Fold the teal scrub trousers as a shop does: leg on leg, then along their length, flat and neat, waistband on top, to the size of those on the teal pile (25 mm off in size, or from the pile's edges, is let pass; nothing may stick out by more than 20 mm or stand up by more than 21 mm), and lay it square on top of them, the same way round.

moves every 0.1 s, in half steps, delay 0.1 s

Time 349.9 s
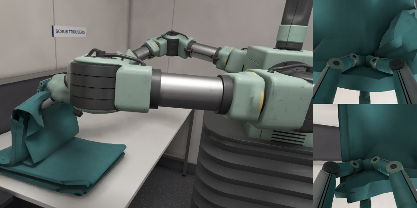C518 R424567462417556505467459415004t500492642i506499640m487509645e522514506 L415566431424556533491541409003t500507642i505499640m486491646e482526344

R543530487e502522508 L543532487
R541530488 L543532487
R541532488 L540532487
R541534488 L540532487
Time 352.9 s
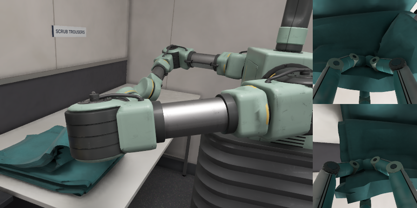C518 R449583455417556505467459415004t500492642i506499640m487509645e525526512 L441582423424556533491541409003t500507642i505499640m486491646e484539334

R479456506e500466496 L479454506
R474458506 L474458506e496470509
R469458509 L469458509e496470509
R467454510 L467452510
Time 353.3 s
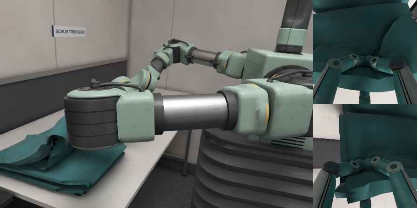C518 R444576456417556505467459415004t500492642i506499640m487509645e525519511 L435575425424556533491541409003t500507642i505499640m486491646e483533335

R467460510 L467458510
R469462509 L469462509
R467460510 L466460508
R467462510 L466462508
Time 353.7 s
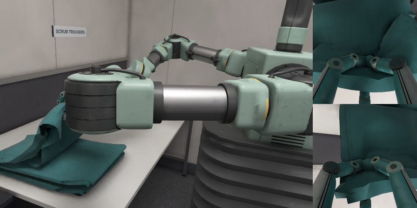C518 R439571458417556505467459415004t500492642i506499640m487509645e525515510 L430570426424556533491541409003t500507642i505499640m486491646e483529337

R465464511 L464462509
R465464511 L465462511
R463464512 L463462512
R463462512 L462460510
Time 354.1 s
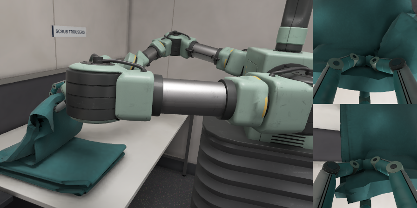C518 R432565460417556505467459415004t500492642i506499640m487509645e524512509 L423564428424556533491541409003t500507642i505499640m486491646e482525340

R462460510 L461460511
R461460511 L461460511
R461458511 L461460511
R460458513 L458458510
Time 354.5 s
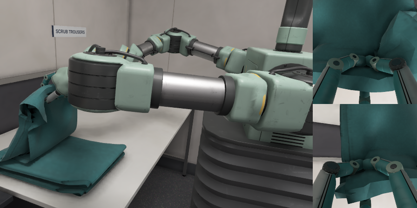C518 R425559462417556505467459415004t500492642i506499640m487509645e523509506 L416557430424556533491541409003t500507642i505499640m486491646e482522344

R459458512 L459458512
R459460512 L459458512
R459462512 L461460511
R462462513 L461460511e502482539
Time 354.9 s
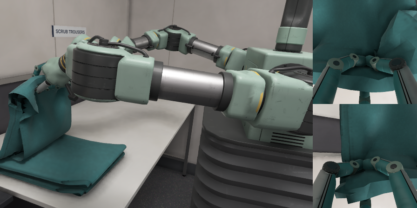C518 R417552464417556505467459415004t500492642i506499640m487509645e522507503 L408551433424556533491541409003t500507642i505499640m486491646e482519349

R463462512 L462462510e504480538
R467460510e485490470 L465462511e503484541
R469460509 L468460507
R469462509 L469460509
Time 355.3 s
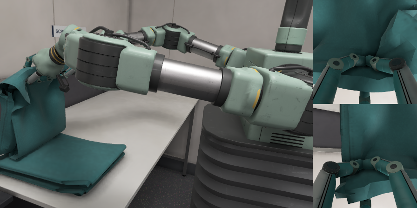C518 R410546466417556505467459415004t500492642i506499640m487509645e520504499 L401545435424556533491541409003t500507642i505499640m486491646e483515355

R469466509 L470464506
R470468508 L470466508
R473472509 L472470507
R475476508 L474474506
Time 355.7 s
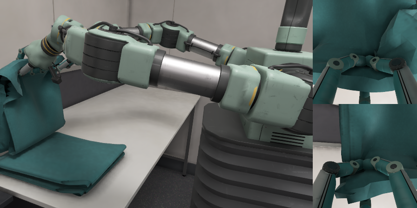C518 R404541468417556505467459415004t500492642i506499640m487509645e518504494 L395540437424556533491542409003t500507642i505499640m486491646e483513361

R475482508 L475480508
R474484506 L474484506
R475488508 L475486508
R477490507 L478490504
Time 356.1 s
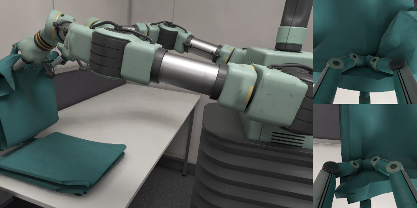C518 R398539469417556505467459415004t500492642i506499640m487509645e515506489 L389538438424556533491542409003t500507642i505499640m486491646e485513369

R481492507 L482490504
R487492504 L487492502
R495492503
hold
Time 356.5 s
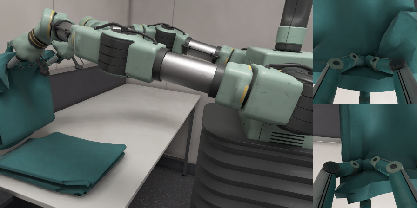C518 R394538471417556505467459415004t500492642i506499640m487509645e513508485 L385537440424556533491542409003t500507642i505499640m486491646e487514378

R505496497
hold
hold
L509496496
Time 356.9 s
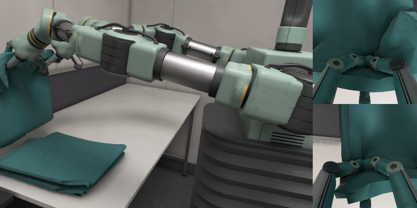C518 R394538471417556505467459415004t500492642i506499640m487509645e513508485 L385537440424556533491541409003t500507642i505499640m486491646e487514378

hold
R508496498
R511496499
hold
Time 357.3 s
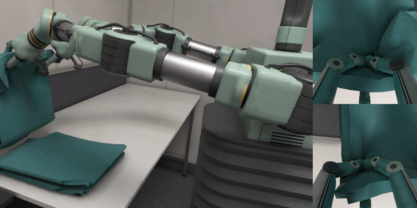C518 R394538471417556505467459415004t500492642i506499640m487509645e513508485 L385537440424556533491542409003t500507642i505499640m486491646e487514379

hold
hold
hold
hold
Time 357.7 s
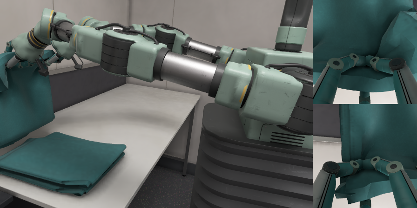C518 R395538471417556505467459415004t500492642i506499640m487509645e513508485 L385537440424556533491542409003t500507642i505499640m486491646e487514379

hold
hold
hold
hold
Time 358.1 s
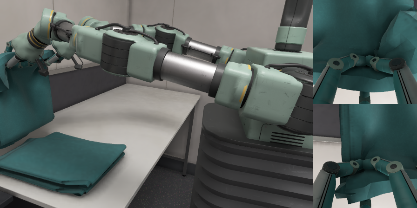C518 R395538471417556505467459415004t500492642i506499640m487509645e513508485 L385537440424556533491541409003t500507642i505499640m486491646e487514379

hold
hold
hold
hold
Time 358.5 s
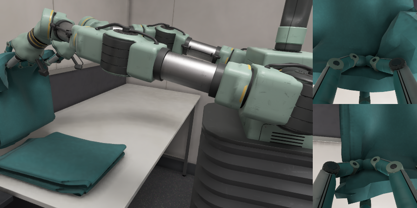C518 R395538471417556505467459415004t500492642i506499640m487509645e513508485 L385537440424556533491542409003t500507642i505499640m486491646e487514379

hold
hold
hold
hold
R505500497 L508500494
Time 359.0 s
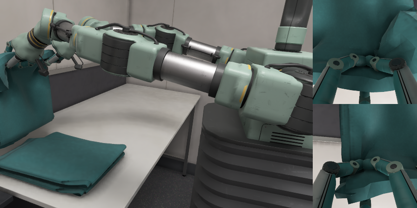C518 R395538471417556505467459415004t500492642i506499640m487509645e513508485 L385537440424556533491542409003t500507642i505499640m486491646e487514379

R504504494 L507504492
R503512492 L504510489
R502516490 L503514487
R500518491 L503518487
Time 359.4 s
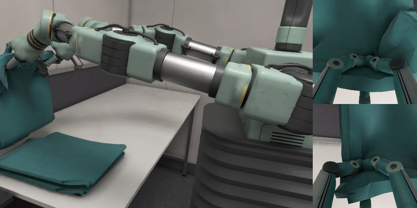C518 R394540470417556505467459415004t500492642i506499640m487509645e512509484 L384538439424556533491541409003t500507642i505499640m486491646e487515379

R501520493 L504518489
R502518495 L504518491
R504518496 L507516492
R507518496 L510516493
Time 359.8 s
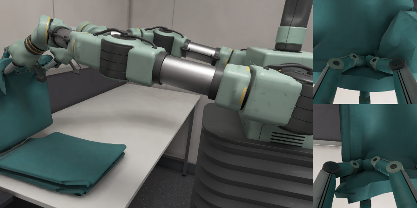C518 R393544469417556505467459415004t500492642i506499640m487509645e511511483 L383542438424556533491542409003t500507642i505499640m486491646e487517378

R509518496 L512516492
R510516497 L513516494
R512516496 L514516493
R514516497 L517516494
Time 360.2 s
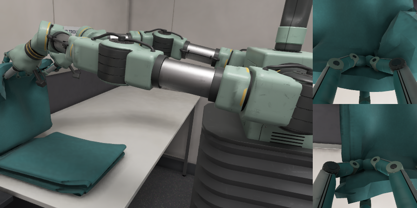C518 R393547469417556505467459415004t500492642i506499640m487509645e511513484 L383546438424556533491542409003t500507642i505499640m486491646e485519375

R516518496e498508501 L517516494
R519518497e500506504 L519518493
R521520494e504504507 L522520491
R528522493 L530522489
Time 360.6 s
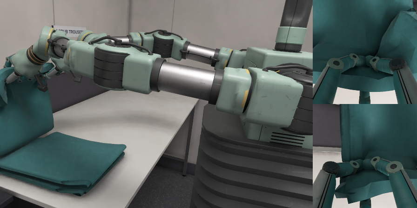C518 R395551468417556505467459415004t500492642i506499640m487509645e512513486 L385550437424556533491541409003t500507642i505499640m486491646e484521371

R533524490 L534524487e491506464
R536524491 L537524488e492506466
R538526490 L537524488
R539526489 L539526489
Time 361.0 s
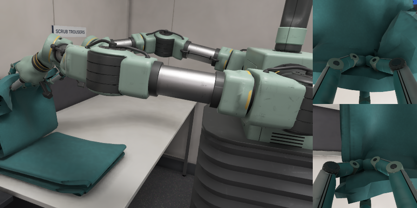C518 R399556467417556505467459415004t500492642i506499640m487509645e514512491 L390554436424556533491541409003t500507642i505499640m486491646e483522362

R541530488 L541528488
R543530487 L543530487
R544532489 L545530487
R546530488 L546532486
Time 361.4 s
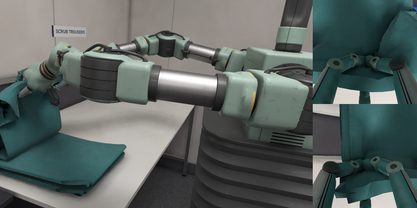C518 R406561465417556505467459415004t500492642i506499640m487509645e516514496 L396560434424556533491542409003t500507642i505499640m486491646e482524355

R547532490 L547532487
R546530488 L545532487
R544532489 L546530488
R544532489 L545532487
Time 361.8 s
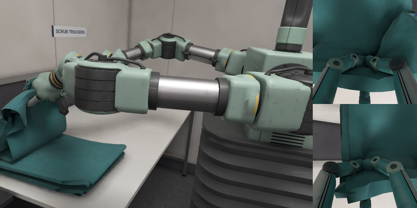C518 R413567463417556505467459415004t500492642i506499640m487509645e518516500 L404566432424556533491542409003t500507642i505499640m486491646e482528349

R544532489 L546532488
R546532488e507516514 L543532487
R546532488 L546532488
R547532490 L546532488
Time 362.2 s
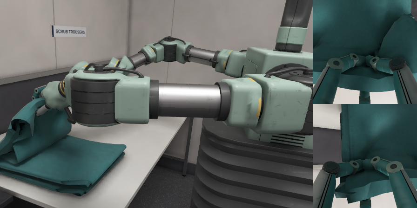C518 R420574461417556505467459415004t500492642i506499640m487509645e520519504 L411572430424556533491542409003t500507642i505499640m486491646e482532345

R545532491 L546532488
R546532488 L546532488e503518483
R546532488 L547532487e503520487
R550532488 L549534487
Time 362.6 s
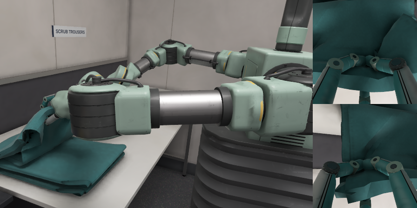C518 R428580460417556505467459415004t500492642i506499640m487509645e521524506 L418579428424556533491542410003t500507642i505499640m486491645e483536341

R550532488 L552534487
R552534487 L552534487
R552536487 L551536486
R550532488 L549534487
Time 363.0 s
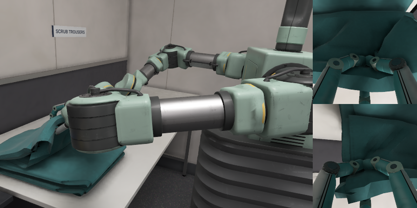C518 R436586458417556505467459415004t500492642i506499640m487509645e523529509 L427585426424556533491542409003t500507642i505499640m486491645e484541338

R547532487 L549532487
R544528489e504526503 L546528488
R540526491e504522503 L541526488
R536522491e504520503 L536522491
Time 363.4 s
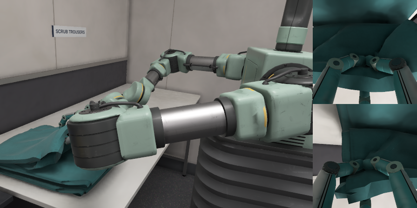C518 R443592456417556505467459415004t500492642i506499640m487509645e524533510 L435591424424556533491542409003t500507642i505499640m486491645e485546335

R530518494e503518501 L530518494
R521510496e499508498 L521510496
Re499504498
hold
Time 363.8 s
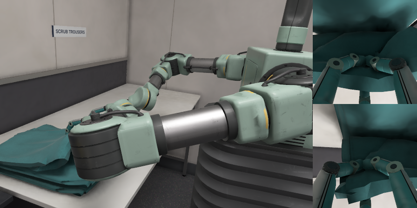C518 R448596455417556505467459415004t500492642i506499640m487509645e524535510 L439595423424556533491542409004t500507642i505499640m486491645e486549334

hold
hold
hold
L504496498
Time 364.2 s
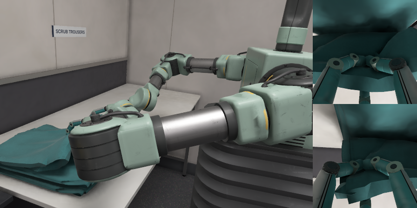C518 R448596454417556505467459415004t500492642i506499640m487509645e524535510 L439595423424556533491541409004t500508642i505499640m486491645e486549334

R504496498
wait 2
R508498498 L508496498
R514498497 L513498496
R521500496 L520500495
R522498496 L524500495
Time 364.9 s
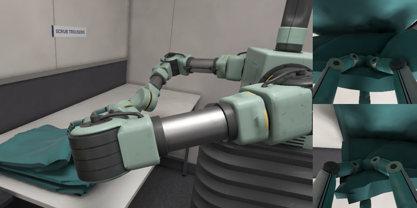C518 R449596454417556505467459415004t500492642i506499640m487509645e524536510 L440595422424556533491541409004t500508642i505499640m486491645e486549334

R526500494 L526500494e501500497
R528500493 L528500493
R528502493 L528502493
R528504493 L528504493
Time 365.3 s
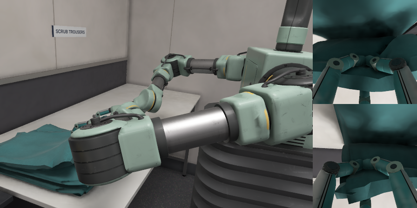C518 R453596453417556505467459415004t500492642i506499640m487509645e525537511 L445596422424556533491541409004t500508642i505499640m486491645e486550333

R526508494 L525508492
R526512494 L523512493
R524516495 L523518493
R522522496 L523522493
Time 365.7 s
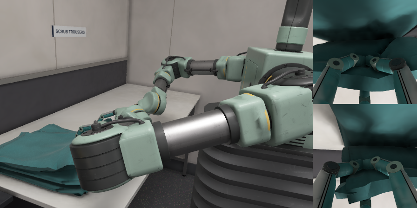C518 R457599452417556505467459415004t500492642i506499640m487509645e526540511 L448598421424556533491542409004t500508642i505499640m486491645e487552332

R521524494e500518496 L523524493
R521524494 L522524496
R521520494 L522522496
R520520495 L520520495
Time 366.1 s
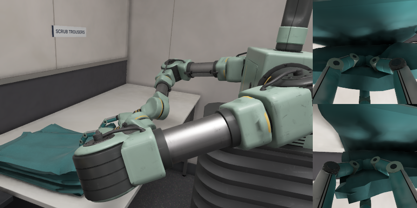C518 R460603451417556505467459415004t500492642i506499640m487509645e526544511 L452603420424556533491541409004t500508642i505499640m486491645e489556332

R518518496 L520520495
R518516496 L518518496
R518514496 L518516496
R516514496 L516514496
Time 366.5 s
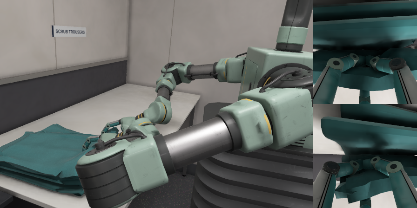C518 R463607451417556505467459415004t500492642i506499640m487509645e527547510 L454607419424556533491542409004t500508642i505499640m486491645e490560331

R514512497 L513512496
R513510498 L512510496
hold
R506500499
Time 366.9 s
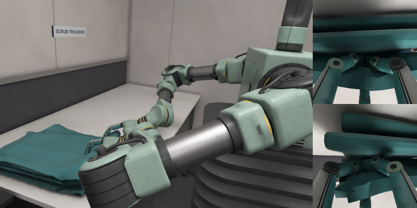C518 R464609450417556505467459415004t500492642i506499640m487509645e527549510 L456609418424556533491542409004t500508642i505500640m486491645e491562331

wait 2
R507498501 L507500501
R508500503 L508500503e496496506
R509500504 L509502504
R509500504 L508500503
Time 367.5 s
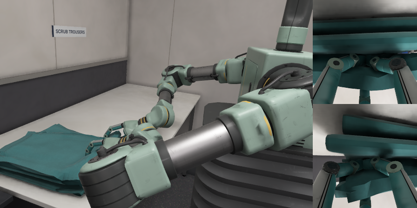C518 R465609450417555505467459415004t500492642i506499640m487509645e528550511 L457609419424556533491542409004t500508642i505500640m486491645e491562332

hold
Rt500521486i475490480m533479471 L504498500t500480486i476512480m534520472
R504496500t500519488i477491482m531480474 L503494501t500483489i479510484m531518476
R503494501t500518489i478491484m530481476 L503492501t500484490i481509486m529517478
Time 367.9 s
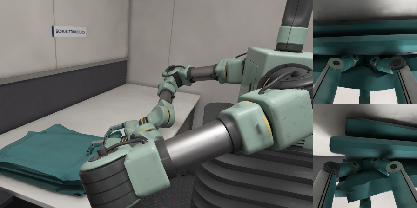C518 R465610451417555505467459415004t500492642i506499640m487509645e528550511 L457610419424556533491542409004t500508642i505500640m486491645e491562332

R503492501t500512493i484495490m524484483 L500490500t500490494i487505492m523514485
R503490501t500498500i500504501m508493495 L500490500t500503500i501497501m509505495
R502490499t500489504i511510506m496500501 L500490500t500512503i512490505m498499500
R500488500t500488504i513511506m495501501 L500490500t500512504i513489506m497498501
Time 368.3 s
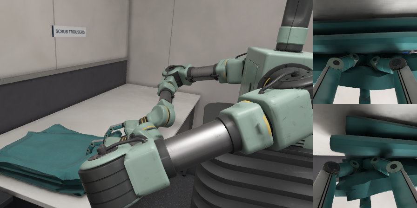C518 R465609451417556505467459415008t500489643i507500641m485510646e528549511 L457609419424556533491542409008t500511643i507500641m484491646e490561332

R500488500t500484503i516515505m493503500 L500488500t500516504i517485506m494497501
R500488500t500489502i511512503m495502500e495486498 L500488500i513488504m495497500
R500490500t500490500i513511501m493504499 L500490500t500513500i514489501m492496499
Rt500497500i510508501m496502500 L502492499t500508500i509493501m497498500
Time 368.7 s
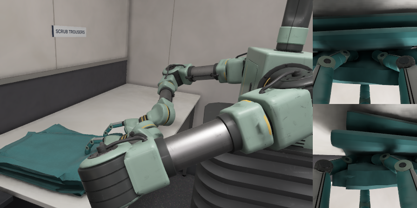C518 R465607451417556505467459415037t500473647i523514647m479512647e527547511 L457607419424556533491541409037t500527647i524486648m479488647e490561332

R502494499t500498499i509507500m496503500 L502492499t500509499i509494499m496498500
R502492499t500497499i507505499m496503500 Lt500508499i501500499m496498500
Rt500497500i501500499 L501492497i498502499m496498500
R502492499t500495500i499498499m495503500 Lt500506500i498502500m495497500
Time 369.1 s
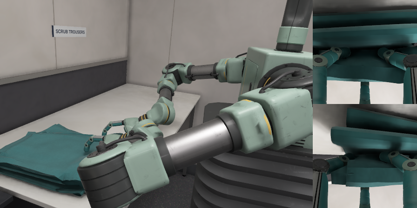C518 R465607451417556505467459415052t500469646i534522647m474515646e527547511 L457607419424556533491542409055t500538646i532481647m474485647e490560332

R503494501i497496500 L501494497t500503500i499501500m502501500
R503494501t500495500i499498500m495502500 L502494499t500499500i497502499m506503499
R503494501t500497500 L501494497t500497500i498502499m504502499
R503494501t500496500i502501500m496502500 L501494497t500498500i502499500m496498500
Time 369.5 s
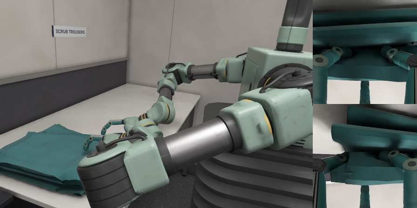C518 R465606451417556505467459415057t500463646i532519647m469518646e527547512 L456606419424556533491542409054t500541646i530483647m475485646e490560332

Ri503502500 L501494497i505497500m490494500
Lt500501500i505497500
R503496501
hold
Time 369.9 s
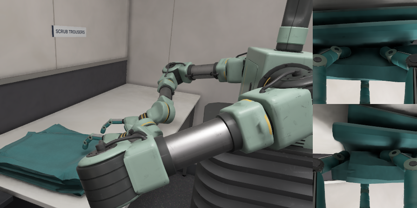C518 R465606452417556505467459415063t500460646i535520647m466519646e528546512 L456606419424556533491542409062t500540646i534481646m467481646e490560331

hold
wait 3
R500498500
R497498499i499500500 Lt500500501
hold
